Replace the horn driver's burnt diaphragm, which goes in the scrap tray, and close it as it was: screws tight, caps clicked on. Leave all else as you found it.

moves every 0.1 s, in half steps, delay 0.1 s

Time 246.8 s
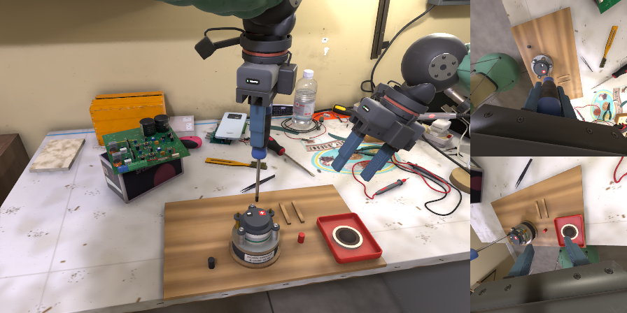C534 R554587366458591493589542515060e695548328 L511566361500600500524500597029e439483259

L493504504500444500500
L498506501502474501500
L498506499
L499504498500498500500
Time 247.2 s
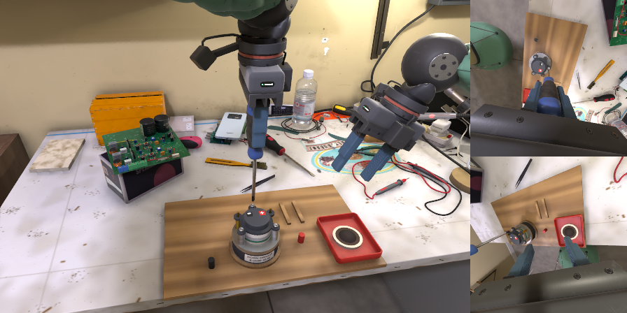C534 R554587366458591493589542515060e695548328 L510567362500600500488500599029e444478258

hold
hold
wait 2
L499500496
L497506495
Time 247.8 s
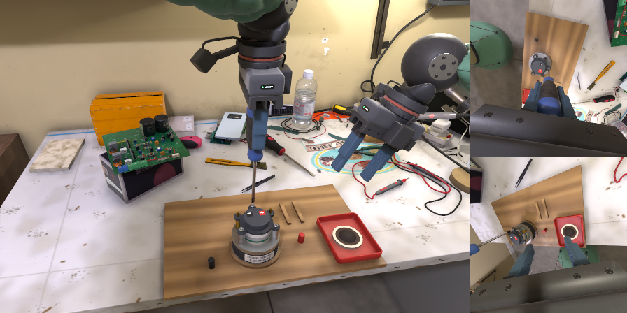C534 R554587366458591493589542515060e695548328 L510568362500600500488500599029e444478258

L497508497
L499508498500508500500
L501504498500550500500
L499502498500594500500
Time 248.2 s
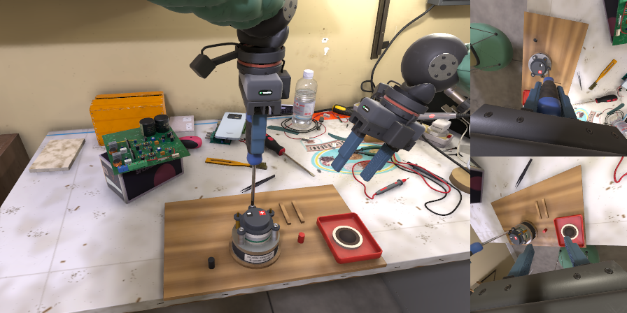C534 R554587366458591493589542515060e695548328 L510570362500600500495500600029e444479259

L499502498500616500500
L499502498499620498500
L499502498499618498500e468564530
L499502498501618498500
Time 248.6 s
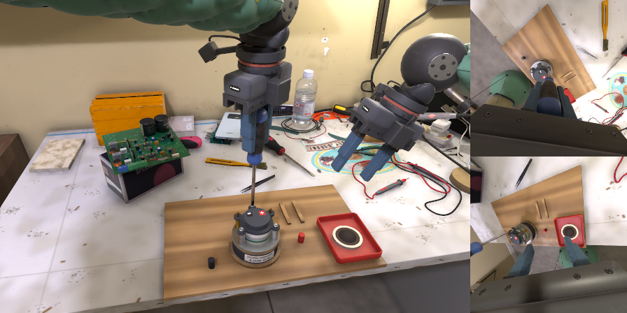C534 R554587366458591493589542515060e695548328 L510570362500600500572500569029e435490263

L499502496500614500500
L499502498500614500500
L499502498498612499500
L499502498498612499500e489554524
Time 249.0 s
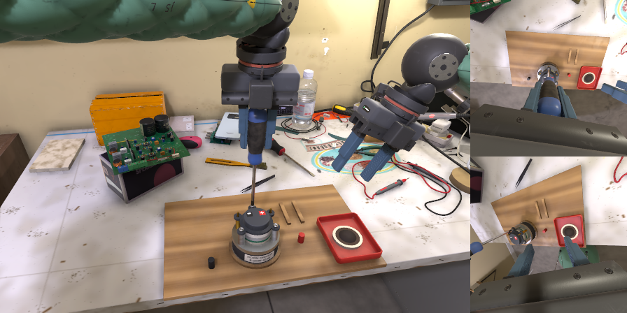C534 R554587366458591493589542515060e696548328 L510570362499600500600501490029e428500266

L499502496498614499500
L499502496500612500500
L499502496498614499500
L499502498498612499500e496548522
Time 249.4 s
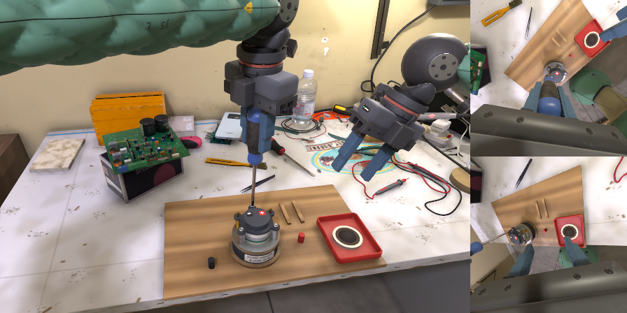C534 R554587366458591493589542515060e695548328 L510570362500600501558501418029e424510269

L499502498498614499500
L499502496500612500500
L499502496500614500500
L499502498498612499500e503542520
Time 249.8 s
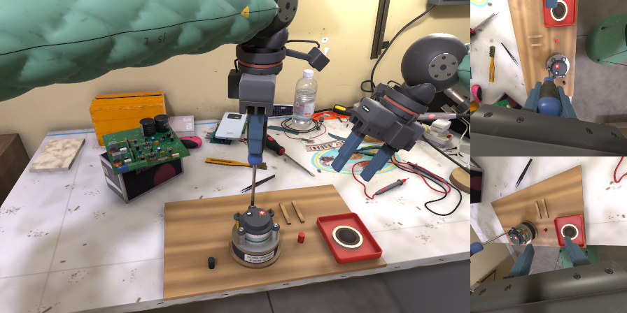C534 R554587366458591493589542515060e696548328 L510570362500600501476501403029e422518271

L499502498498612499500
L501502496500614500500
L501502496500612500500
L499502496500610500500e506536516
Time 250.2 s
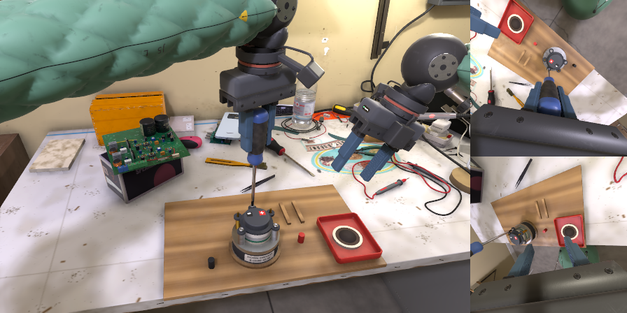C534 R554587366458591493589542515060e696548328 L510570362500600500412500453029e421525273

L499502496500600500500
L499502496500560500500
hold
L501502498500504500500
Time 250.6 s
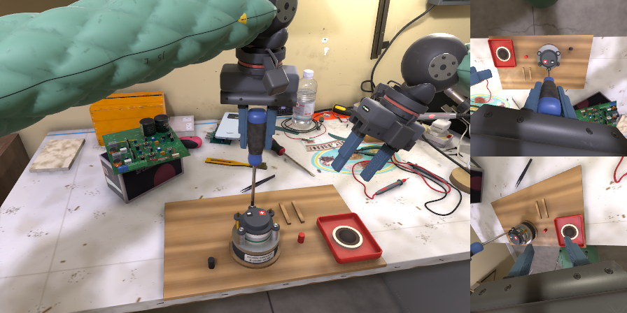C534 R554587366458591493589542515060e696548328 L510570362500600500400500508029e420530274

hold
hold
L499494498
L499486498500492500500
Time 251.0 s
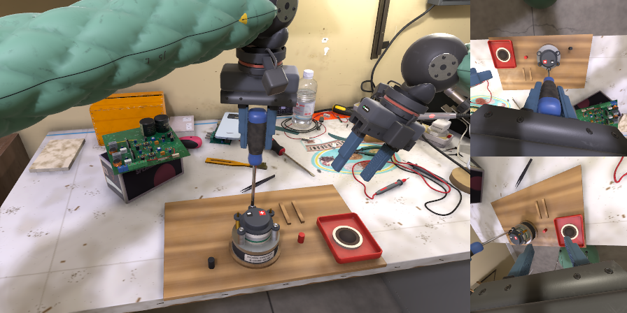C534 R554587366458591493589542515060e696548328 L510570362500600500400500509029e420530274

L499486496500452500500
L501490496500410500500e512478502
L501494496500392500500e513474500
L499494498502392501500
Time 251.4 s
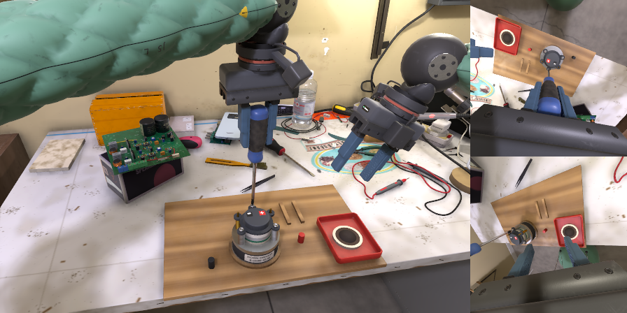C534 R554587366458591493589542515060e696548328 L510568362500600500407500464029e421527274

L499498498502388501500
L499496498500390500500e513476500
L499496498501388498500
L499496498501388498500
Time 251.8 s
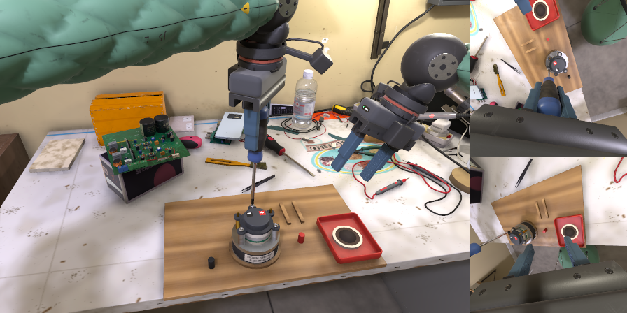C534 R554587366458591493589542515060e696548328 L510568362500600500465500406029e422520272

L499496498500386500500e517472499
L499496498500388500500
L499496496502390501500
L499496496502390501500e521468498
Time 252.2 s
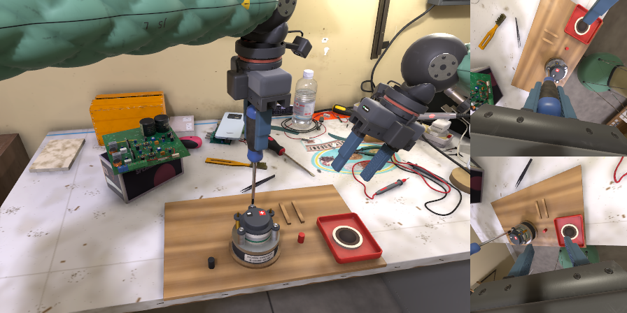C534 R554587366458591493589542515060e696548328 L510569362500600500548500412029e423512269

L499496498500388500500
L499496498500386500500e526464497
L499496498500386500500
L499494496500386500500
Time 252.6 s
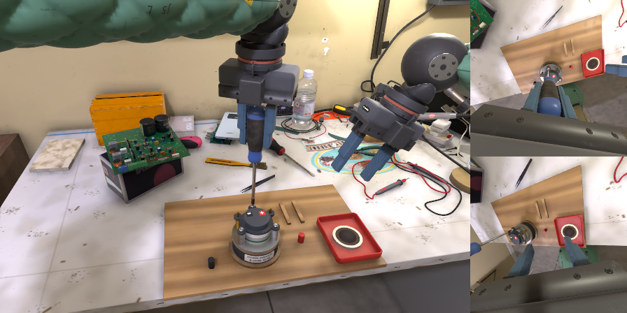C534 R554587366458591493589542515060e696548328 L510569362500600500597500477029e427503267

L497496495500386500500e531462495
L499496496502386501500
L501496496502382501500
L501498496500384500500
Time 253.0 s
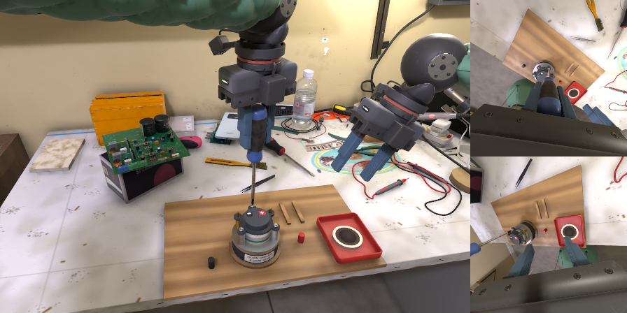C534 R554587366458591493589542515060e696548328 L510569362500600500579500561029e432493263

L499500498500384500500e547460497
L499500498500384500500
L499502498500398500500
L499504498500442500500
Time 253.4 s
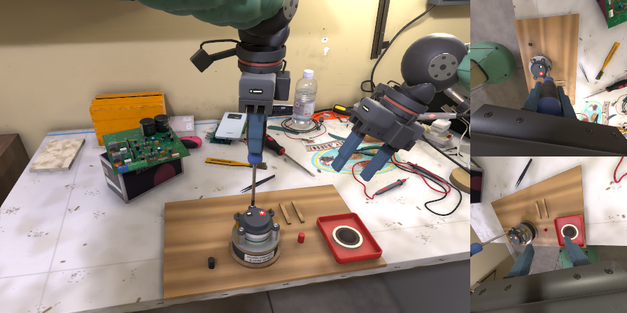C534 R554587366458591493589542515060e695548328 L510569362500600500504500600029e441482260

L499504498500498500500
L499502498500556500500
L499502498500600500500e466556530
L499502498500616500500
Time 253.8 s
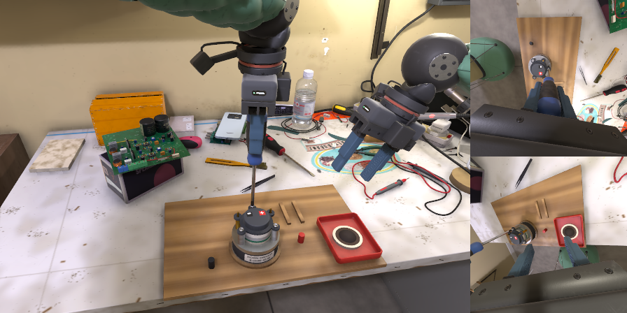C534 R554587366458591493589542515060e695547328 L510570362499600500518500598029e441481260

L499502498499618498500
L499502498499622498500
L499502498501620498500e473564527
L499502496501618498500
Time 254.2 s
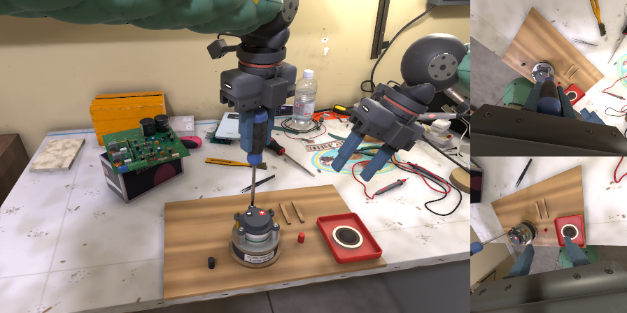C534 R554587366458591493589542515060e695547328 L510570362499600500588501548029e433493264

L499502496500614500500
L499502498498614499500
L499502498498616499500e486560527
L499502498499614498500
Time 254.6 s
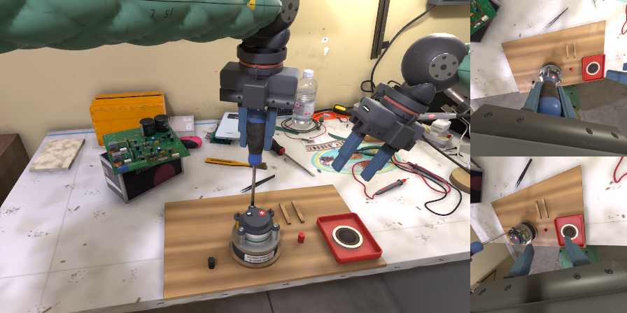C534 R554587366458591493589542515060e696548328 L510570362499600500594501465029e427503267

L499502498498614499500
L499502498498616499500e493554523
L499502498498614499500
L499502498498616499500
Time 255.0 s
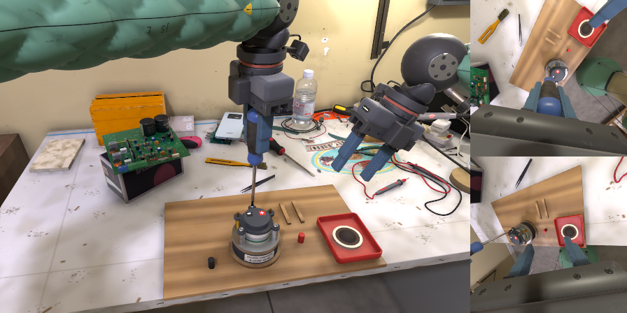C534 R554587366458591493589542515060e695548328 L510570362500600500536500407029e424512269

L499502496500616500500e496548520
L499502496501614498500
L499502498498614499500
L499502498498614499500e503544520
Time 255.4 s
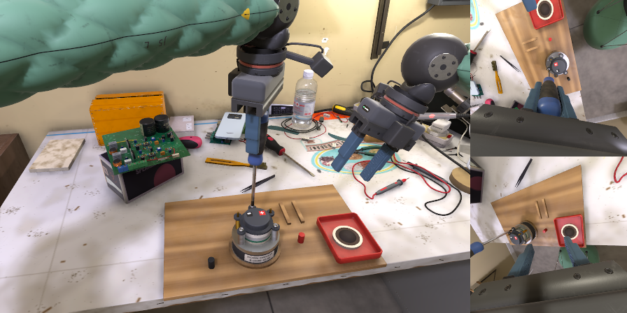C534 R554587366458591493589542515060e695548328 L510570362500600501453500412029e422520272

L499502498500614500500
L499502496500616500500
L499502496500614500500
L499502498498594499500e504532514
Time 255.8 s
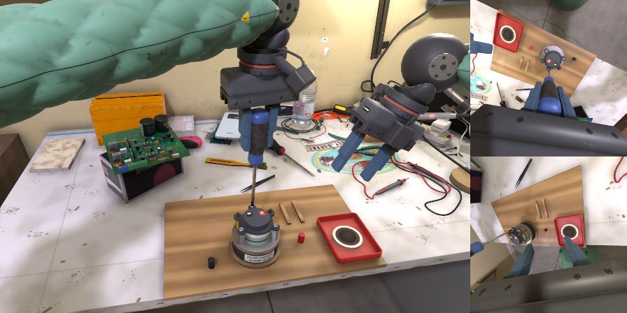C534 R554587366458591493589542515060e696548328 L510570362499600500403499478029e421527274

L499502498499548498500
hold
hold
hold
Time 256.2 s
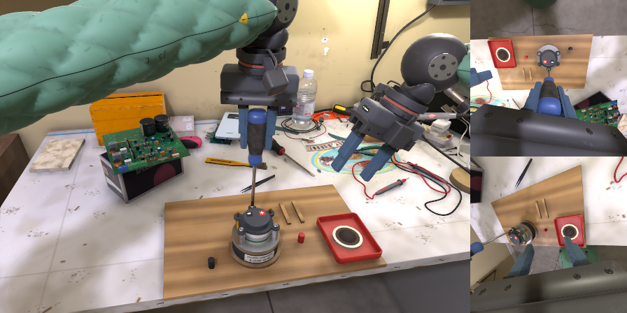C534 R554587366458591493589542515060e696548328 L510570362500600500400500508029e420530274

L499494498
L499486498500494500500
L499486498500454500500
L499490496500412500500
L499494496500390500500e511478499
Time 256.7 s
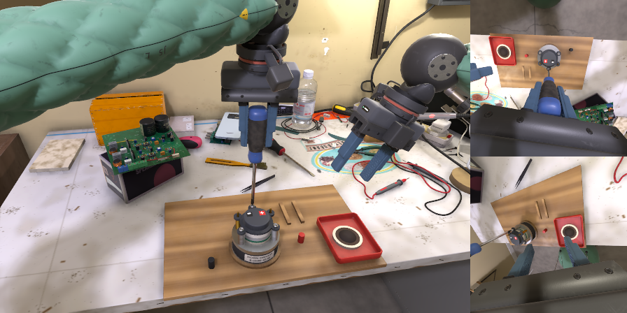C534 R554587366458591493589542515060e696548328 L510569362500600500400500494029e421528274

L499496498502388501500
L499496498502388501500
L499496498501388498500e513476500
L499496498501386498500
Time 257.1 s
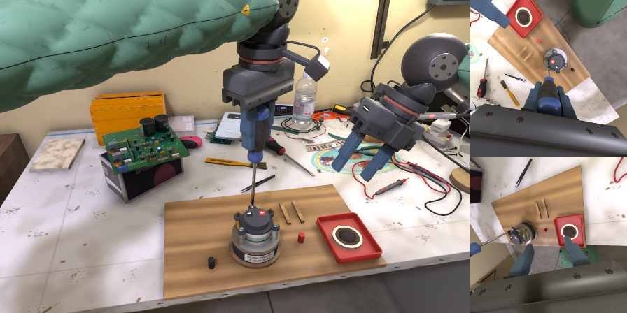C534 R554587366458591493589542515060e696548328 L510569362499600500437500422029e421522272

L499496498500388500500
L499496498500386500500e517472499
L499496498502386501500
L499496496502388501500
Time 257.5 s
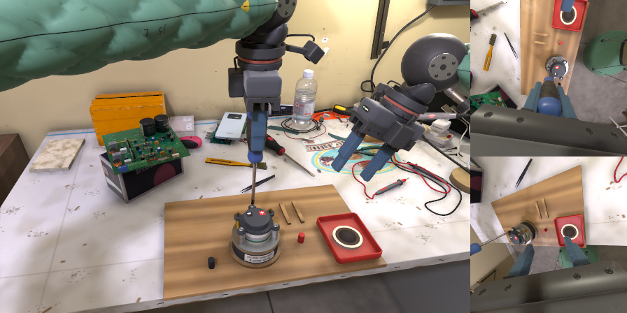C534 R554587366458591493589542515060e696548328 L510569362500600500517499402029e423514270

L499496496500388500500e521470500
L499496498500390500500
L499496498500390500500
L499498498500386500500e526464495
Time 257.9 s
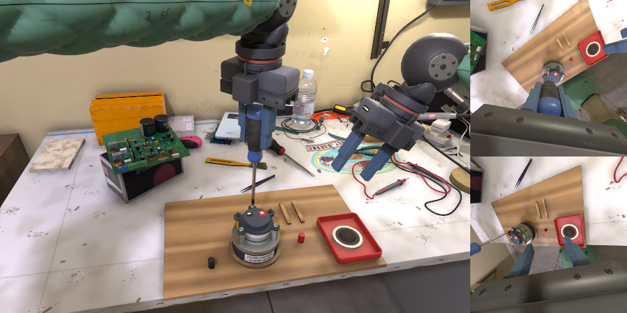C534 R554587366458591493589542515060e696548328 L510569362500600500585500448029e426506267

L499496498502388501500
L499494496502388501500
L499496496500386500500
L499496496500384500500e540460497
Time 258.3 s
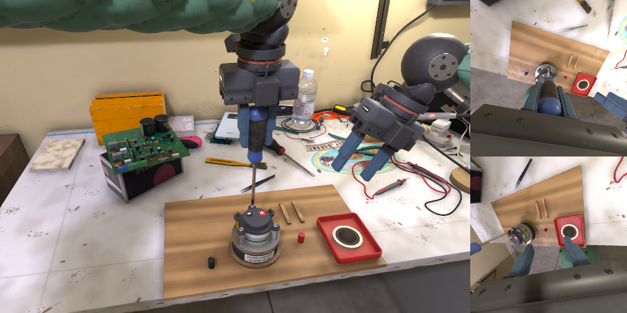C534 R554587366458591493589542515060e696548328 L510569362500600500595500531029e430496264

L499498496500382500500
L499498496500382500500
L499500498500384500500e553460497
L501502498500396500500
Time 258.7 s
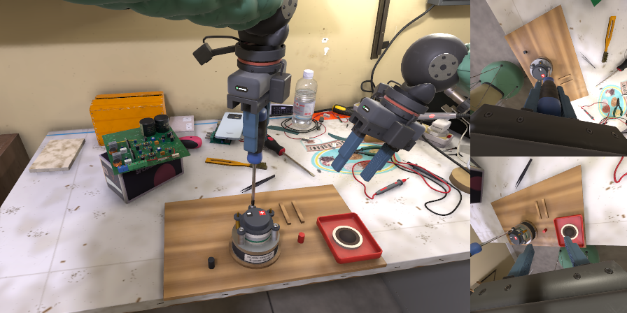C534 R554587366458591493589542515060e696548328 L510569362500600500537500593029e438485261

L501502498502442501500
L499504498500496500500
L499502498500558500500
L497502497501600498500
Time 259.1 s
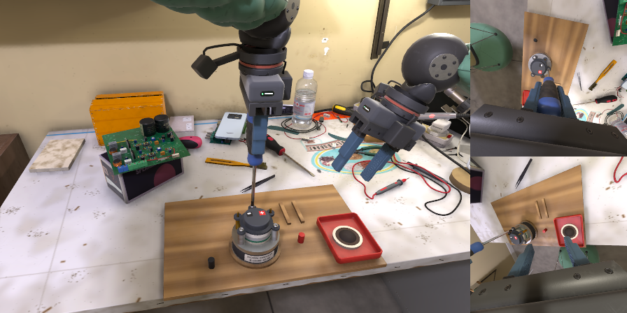C534 R555587366458591493589542515060e695548328 L510570362499600500492500600029e444479259

L499502498499618498500
L499502498498618499500e464566531
L501502498500618500500
L499502496501618498500
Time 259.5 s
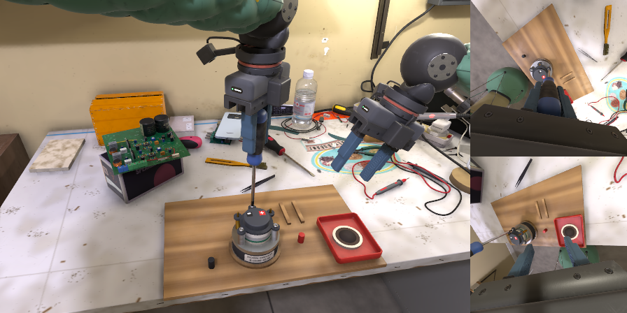C534 R554587366458591493589542515060e695548328 L510570362499600500567501574029e435490263

L499502498499616498500e473564527
L499502498499616498500
L499502498498616499500
L499502498499616498500
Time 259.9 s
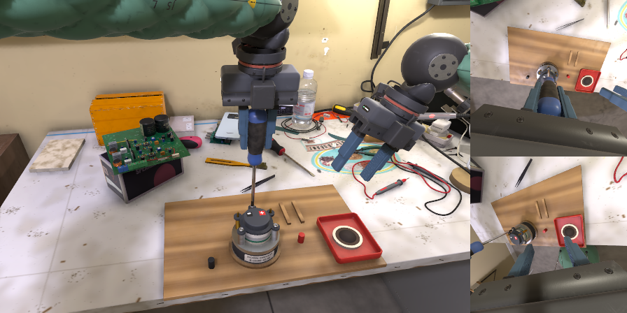C534 R554587366458591493589542515060e695547328 L510570362499600500600501497029e428500266

L499502498499616498500e487558523
L499502496499614498500
L499502496500614500500
L499502496500616500500
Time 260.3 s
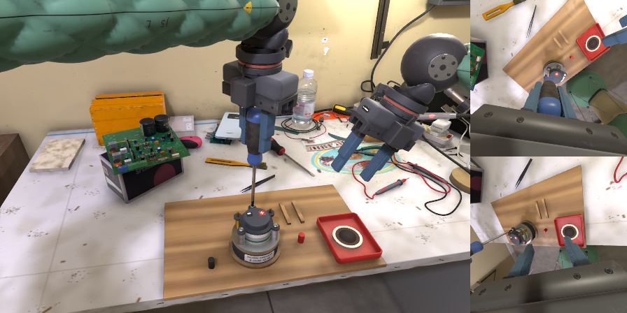C534 R554587366458591493589542515060e696548328 L510570362500600500564500423029e424510269

L499502498498616499500e498550522
L499502498498612499500
L499502498498614499500
L499502496500616500500e501544519
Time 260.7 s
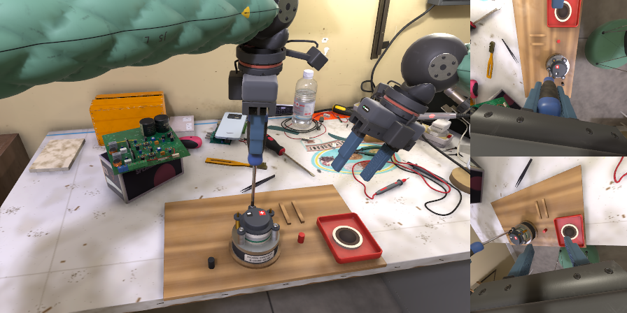C534 R554587366458591493589542515060e696548328 L510570362500600500484500401029e422518271

L499502496500614500500
L499502496500614500500
L499502498498612499500
L499502498498612499500e506536516
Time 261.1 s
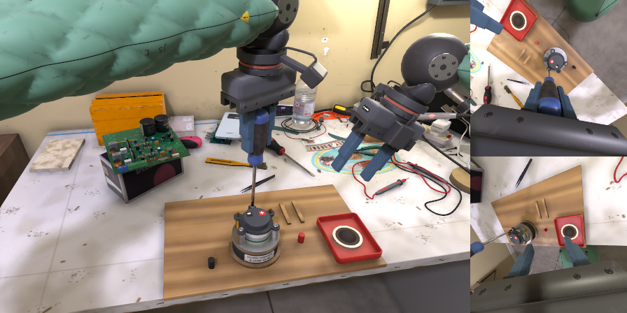C534 R554587366458591493589542515060e696548328 L510570362500600501415500447029e421525273

L499502498500594500500
L499502496500552500500
hold
hold
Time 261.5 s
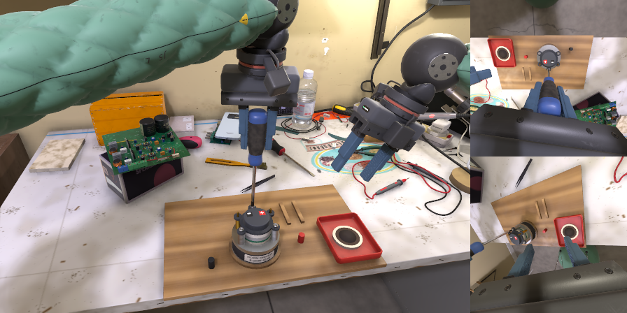C534 R554587366458591493589542515060e696548328 L510570362500600500400500508029e420529274

L499494498
L499486498500494500500
L499486498500456500500
L499490496500416500500
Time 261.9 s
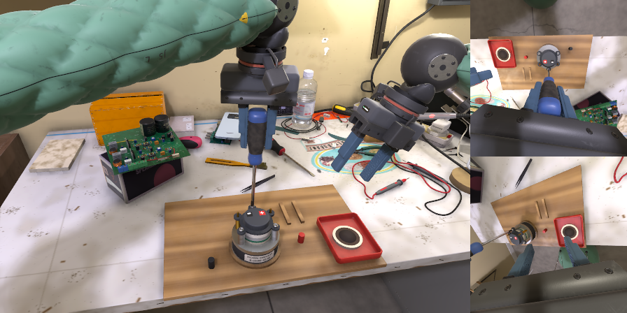C534 R554587366458591493589542515060e696548328 L510569362500600500400500507029e420529274

L501494496501396498500e510480501
L499496498501388498500
L499496498500390500500
L499498498500388500500e515474500
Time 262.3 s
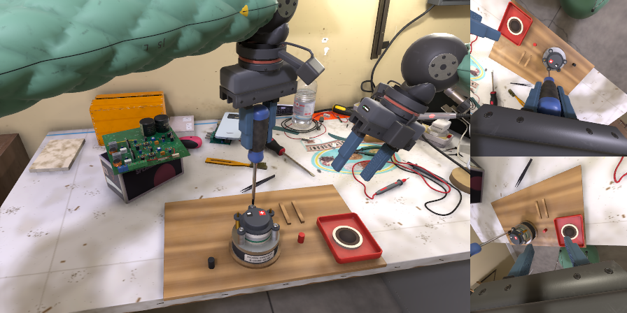C534 R554587366458591493589542515060e696548328 L510569362500600500421500439029e421524273

L499496498502388501500
L499496498502388501500
L499496498500388500500
L499496498500386500500e521470500
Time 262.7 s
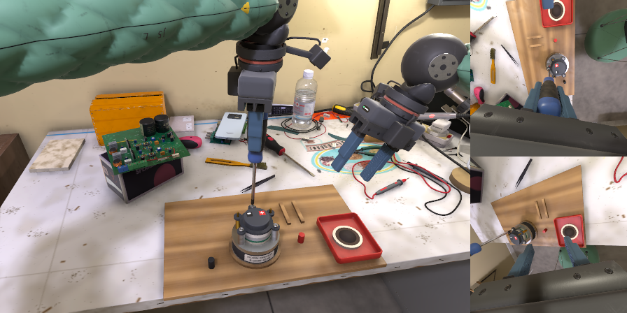C534 R554587366458591493589542515060e696548328 L510569362500600500493500400029e422516271

L499496498500388500500
L499494496502388501500
L499496496502388501500e522466496
L499496498500388500500
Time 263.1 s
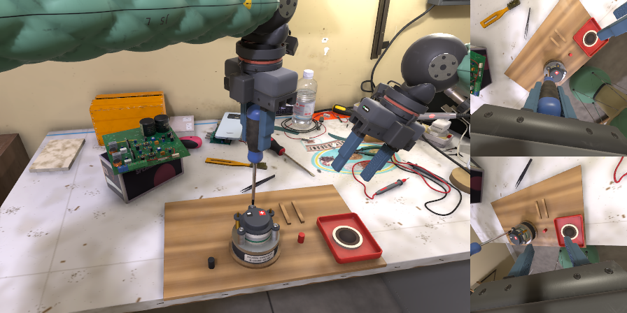C534 R554587366458591493589542515060e696548328 L510569362500600500572500430029e425508268

L499496498501386498500
L497496497500388500500e526464495
L497496495500386500500
L501496496502386501500
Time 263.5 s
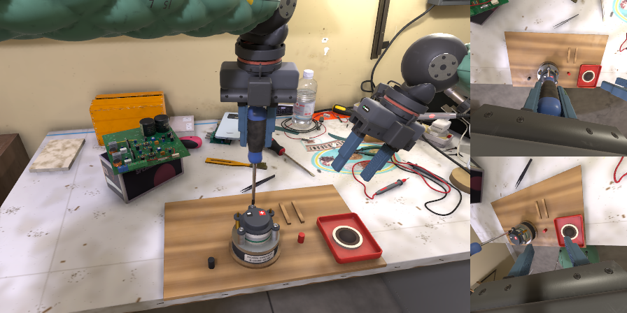C534 R554587366458591493589542515060e696548328 L510569362500600500600500508029e429499265

L501496496502386501500
L499496498500384500500e545458497
L499498498500382500500
L499500496500380500500
